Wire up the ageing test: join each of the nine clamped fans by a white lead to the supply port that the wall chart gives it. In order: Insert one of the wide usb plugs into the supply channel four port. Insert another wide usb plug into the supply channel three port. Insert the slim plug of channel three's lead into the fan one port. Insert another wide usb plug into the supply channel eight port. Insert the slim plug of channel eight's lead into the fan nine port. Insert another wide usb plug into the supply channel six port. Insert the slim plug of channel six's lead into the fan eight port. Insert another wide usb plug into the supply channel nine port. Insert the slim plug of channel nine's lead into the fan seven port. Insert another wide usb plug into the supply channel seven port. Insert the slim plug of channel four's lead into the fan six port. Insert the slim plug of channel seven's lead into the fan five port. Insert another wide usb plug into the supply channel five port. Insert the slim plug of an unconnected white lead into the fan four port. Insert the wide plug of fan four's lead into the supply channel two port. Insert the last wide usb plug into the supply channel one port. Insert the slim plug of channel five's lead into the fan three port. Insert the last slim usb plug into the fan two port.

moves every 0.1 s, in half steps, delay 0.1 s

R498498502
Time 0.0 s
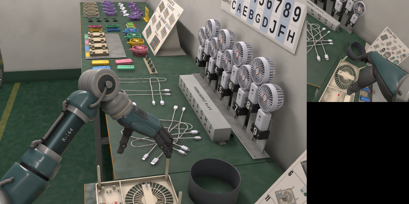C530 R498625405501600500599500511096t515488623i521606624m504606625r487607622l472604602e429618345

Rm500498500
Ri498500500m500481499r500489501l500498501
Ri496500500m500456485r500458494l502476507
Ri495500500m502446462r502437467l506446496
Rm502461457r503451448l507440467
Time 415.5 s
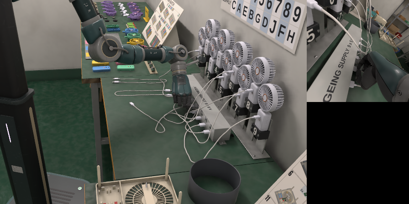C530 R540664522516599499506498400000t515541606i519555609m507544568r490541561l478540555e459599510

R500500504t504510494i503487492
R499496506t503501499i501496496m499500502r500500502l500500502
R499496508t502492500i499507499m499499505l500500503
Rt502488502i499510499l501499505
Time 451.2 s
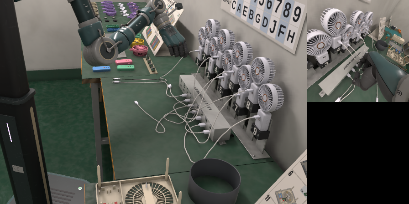C530 R530620551528595514553497415003t518534604i519560605m506543573r490541565l478539558e455600504

R463590533488426501500t499497502i499502502m500500501r500500501l500500501e478480424
R491596533488424499500m500500501e505472436
R507602535490428497500i499503502l500500501e522470452
R509600531492436497500t500499501e529474468
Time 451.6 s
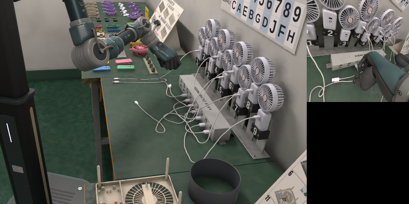C530 R523640558519597517589491455005t517532606i518561607m506543574r490540566l479539559e450597489

R506592521494454498500e521486488
R505580510498474498500e510498505
R504560504500490498500e503506512
R502540502
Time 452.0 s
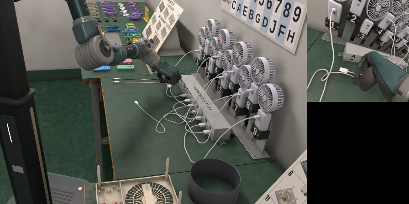C530 R524659562515597518598488483006t517532607i518562608m506543574r490540566l479539560e453594485

R500520502
hold
hold
hold
R502498498
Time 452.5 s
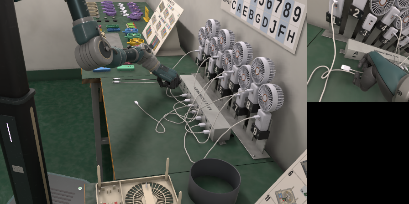C530 R524663563515597519598488483006t517532607i518562608m506543574r490540566l479539560e453595487

R504500496500504500500
R506502495500508502500
R506502495502510502500
R506502495502510502500
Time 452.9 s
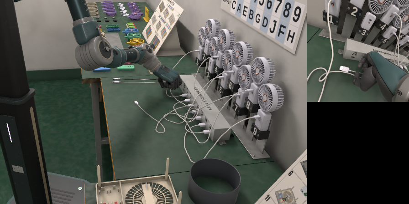C530 R525663562515597518597489480006t517532607i518562608m506543574r490540566l479539560e453595488

R504502494500510502500
R502504496
R500506498500502500500
R500508500
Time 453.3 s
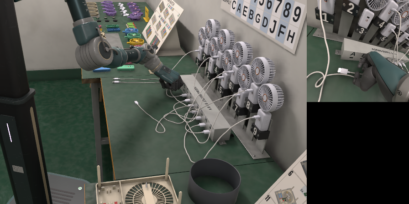C530 R527664561515597518596490474006t517532607i518562608m506543574r490540566l479539560e453596490

R498506500
R498506500
R498508500
R498508500
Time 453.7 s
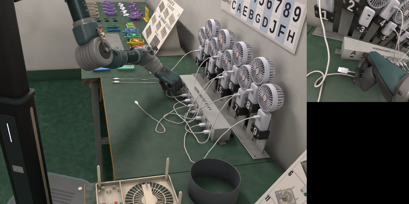C530 R527666561515597518596490474006t517532607i518562608m506543574r490540566l479539560e452597490

R498506500
R498504500
R498504500
R496504500
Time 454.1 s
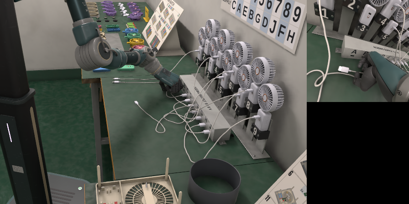C530 R527667561515597518596490474006t517532607i518562608m506543574r490540566l479539560e452597491

R492504499
R500500500
R502500500
Rt500498501
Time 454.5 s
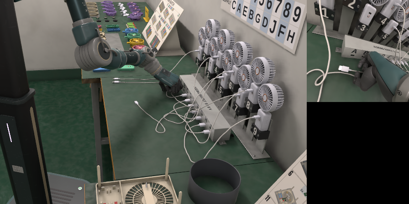C530 R527668561515597518596490474005t517532606i518562608m506543574r490540566l479539560e452597491

hold
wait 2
R492504497
R486504497
R482502494t500498501
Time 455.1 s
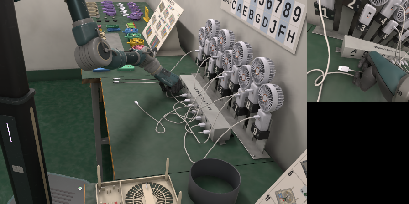C530 R526668561515597518596490474005t518533606i518562608m506543574r490540566l479539560e452597491

R482502494
R486502497
Rt499497502
hold
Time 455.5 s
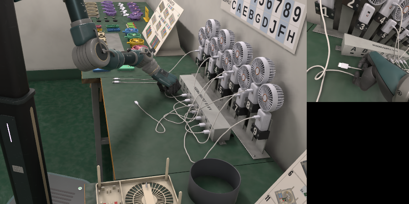C530 R524668560515597518596490474005t518533606i518562608m506543574r490540566l479539560e450597490

Rt499496502
hold
R490504499
R484504499t498496502
R482504498
R482502498
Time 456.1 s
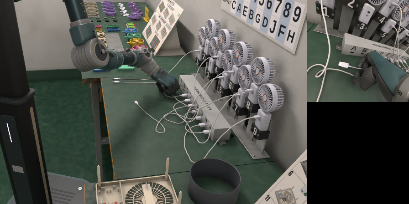C530 R523668560515597518596490474005t518532606i518562608m506543574r490540566l479539560e449597489

R488498499
R494492501
R499486512496494502500
R504482522492488505500
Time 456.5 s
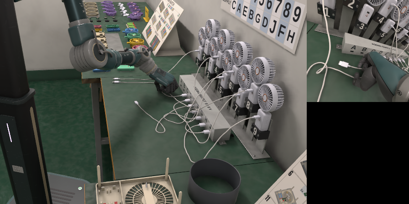C530 R521667560515597518596490474008t517530607i518562608m506543574r490540566l479539560e448598489

R506482523492488505500t501501499
R505488516494490503500t501503499
R501494510496494502500
hold
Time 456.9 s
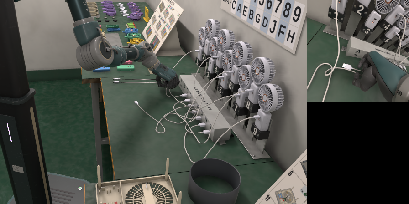C530 R523664564510599513598492483007t517531607i518562608m506543574r490540566l479539560e453596490

R498498500
hold
hold
R502500496
